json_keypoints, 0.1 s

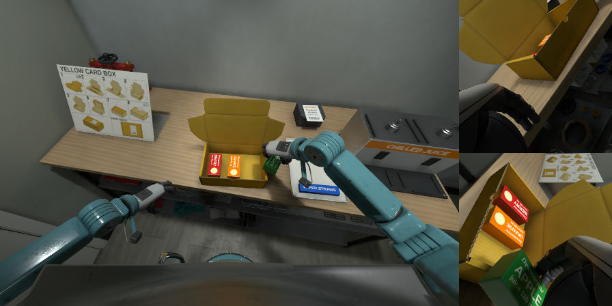R 473 -169 885, 29 -19 -94, 53 85 -1, 45, tips 15 16 124, 21 75 125, 4 76 125. L 345 237 795, 12 -7 -99, -86 49 -14, 64, tips 15 -7 124, 21 -87 125, 4 -86 125. Base. Head 0 54. Camera 123 0 1406, 58 0 -81, 0 -100 0
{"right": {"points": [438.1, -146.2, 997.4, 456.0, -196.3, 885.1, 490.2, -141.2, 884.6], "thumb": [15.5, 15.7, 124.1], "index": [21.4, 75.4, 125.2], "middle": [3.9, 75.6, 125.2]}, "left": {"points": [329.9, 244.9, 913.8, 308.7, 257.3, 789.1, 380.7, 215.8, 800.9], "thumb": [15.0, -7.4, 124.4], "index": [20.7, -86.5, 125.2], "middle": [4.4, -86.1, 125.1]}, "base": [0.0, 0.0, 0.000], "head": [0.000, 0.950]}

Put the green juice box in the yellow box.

{"right": {"points": [443.0, -108.1, 993.5, 476.0, -143.2, 880.8, 489.5, -95.2, 880.9], "thumb": [14.6, 26.7, 123.1], "index": [21.1, 68.1, 124.2], "middle": [3.9, 71.5, 124.2]}, "left": {"points": [329.9, 244.7, 914.1, 308.5, 257.1, 789.3, 380.7, 215.6, 801.2], "thumb": [14.8, -7.4, 124.4], "middle": [4.4, -86.1, 125.0]}, "base": [0.0, -0.1, 0.000]}
